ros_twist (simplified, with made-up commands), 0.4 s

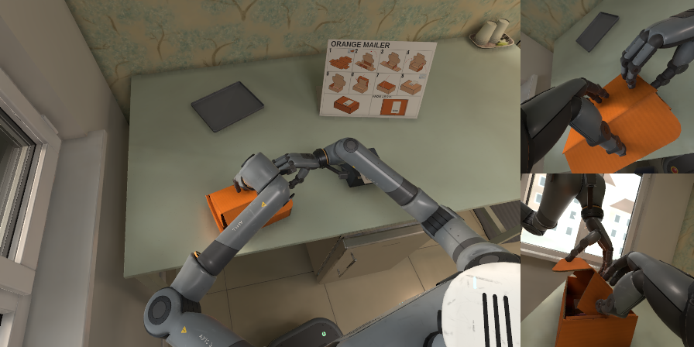R 574 -20 1125, -13 75 -65, 42 64 65, 39, tips 17 19 123, 26 75 124, 6 75 125, -15 75 121. L 550 77 1148, -27 -1 -96, -96 -2 27, 94, tips 17 8 123, 29 -102 125, 6 -103 125, -18 -102 121. Base. Camera 155 260 1938, 49 -24 -84, -42 -91 2

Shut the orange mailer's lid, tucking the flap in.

right_twist: {linear: {x: 0.153, y: -0.011, z: 0.020}, angular: {x: -0.53, y: -0.30, z: 0.25}}
right_gripper: {position: 0.039}
right_thumb: {thumb_x: 0.000, thumb_y: 0.000, thumb_z: 0.000}
right_index: {index_x: 0.000, index_y: 0.003, index_z: 0.001}
right_middle: {middle_x: 0.000, middle_y: 0.000, middle_z: 0.000}
right_ring: {ring_x: 0.000, ring_y: 0.000, ring_z: 0.000}
left_twist: {linear: {x: -0.002, y: 0.000, z: -0.014}, angular: {x: 0.02, y: -0.19, z: 0.02}}
left_gripper: {position: 0.090}
left_thumb: {thumb_x: 0.000, thumb_y: -0.006, thumb_z: 0.003}
left_index: {index_x: 0.000, index_y: 0.006, index_z: 0.000}
left_middle: {middle_x: 0.000, middle_y: 0.006, middle_z: 0.002}
left_ring: {ring_x: 0.000, ring_y: 0.005, ring_z: 0.000}
cmd_vel: {linear: {x: 0.000, y: 0.000}, angular: {z: 0.000}}
